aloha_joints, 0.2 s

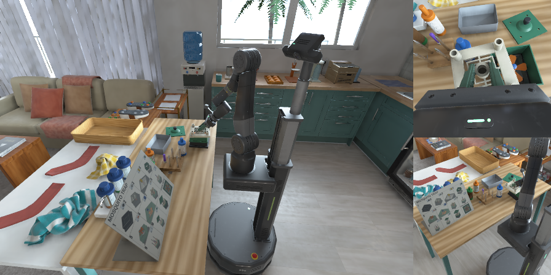R joints 54 14 119 70 35 75, 342 -226 188, 71 -6 -70, -10 -99 -1, 29. Torso joints 514. Base. Camera 203 938 876, 7 -84 -55, -100 -8 0
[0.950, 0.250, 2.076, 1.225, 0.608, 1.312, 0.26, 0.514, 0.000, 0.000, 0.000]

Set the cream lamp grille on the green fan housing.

[0.932, 0.291, 2.047, 1.291, 0.519, 1.323, 0.22, 0.514, 0.000, 0.000, 0.000]
